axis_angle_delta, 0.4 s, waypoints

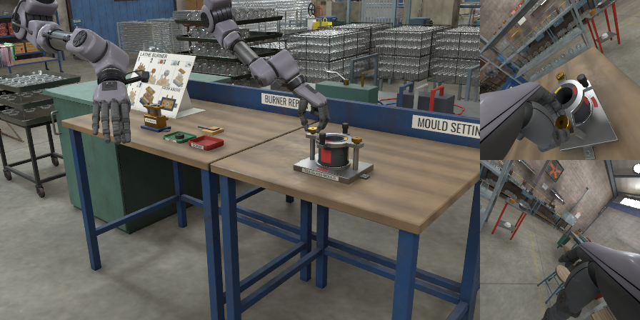R 282 -264 241, 26 -13 -96, 87 -40 30, 96, tips 15 -12 123, 26 105 124, 5 106 125, -16 106 122, -40 102 103. L 242 386 126, -1 1 -100, -89 -46 0, 20, tips 15 -30 124, 22 -66 125, 5 -64 125, -12 -41 57, -27 -39 53. Base. Camera 1282 -689 552, -75 57 -33, 61 79 -4

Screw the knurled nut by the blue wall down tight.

right position: 0.0 -0.1 0.0; rotation: -0.82 -0.54 -0.18 0.1
left position: 0.1 0.0 0.0; rotation: -0.01 0.00 -1.00 40.8; gripper: 0.5; thumb: 0.4 -2.0 -0.7; index: -0.1 1.4 -0.4; middle: 0.0 0.9 -0.3; ring: 0.0 -0.2 -0.2; little: 0.0 -0.1 -0.2
base: 0.0 0.0 0.0
